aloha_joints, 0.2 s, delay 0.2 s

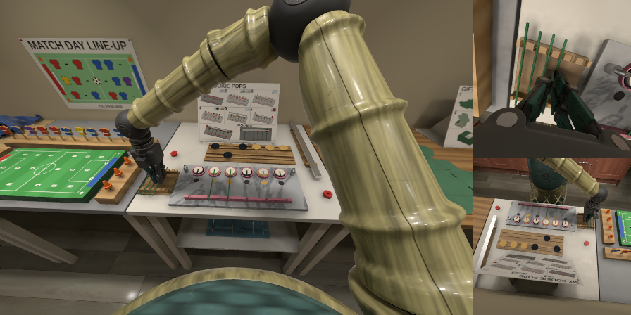R joints 130 -11 62 96 -47 -58 85, 539 324 42, 1 0 -100, -1 -100 0, 8. Torso joints 466. Camera 134 4 503, 75 3 -66, 4 -100 0
[2.269, -0.192, 1.089, 1.675, -0.828, -1.020, 1.479, 0.07, 0.466]

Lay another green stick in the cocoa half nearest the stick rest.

[2.258, -0.191, 1.089, 1.678, -0.842, -1.017, 1.487, 0.08, 0.465]
